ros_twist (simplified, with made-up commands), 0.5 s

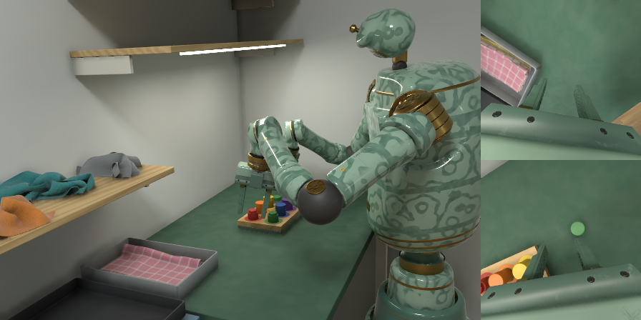R 433 -311 86, 34 -20 -92, -53 -85 -1, 51. L 470 164 151, 21 0 -98, -98 0 -21, 51. Base. Camera 331 1336 579, 13 -96 -24, -99 -12 -5

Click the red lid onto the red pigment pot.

right_twist: {linear: {x: -0.043, y: -0.145, z: -0.019}, angular: {x: 0.07, y: 0.08, z: -0.31}}
right_gripper: {position: 0.051}
left_twist: {linear: {x: 0.000, y: 0.000, z: 0.000}, angular: {x: 0.00, y: 0.00, z: 0.00}}
left_gripper: {position: 0.051}
cmd_vel: {linear: {x: 0.000, y: 0.000}, angular: {z: 0.000}}
